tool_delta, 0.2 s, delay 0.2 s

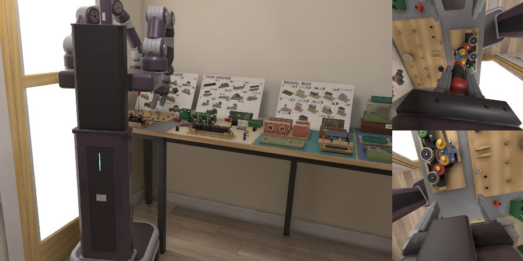R -213 394 2014, -28 95 11, 38 0 92, 94. L -335 297 2068, -1 100 -1, -60 -1 -80, 30. Base. Camera 507, 1 26 97, 100 -3 0

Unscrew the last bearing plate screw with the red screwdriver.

R500500500 L492500500500500611490 B500500500
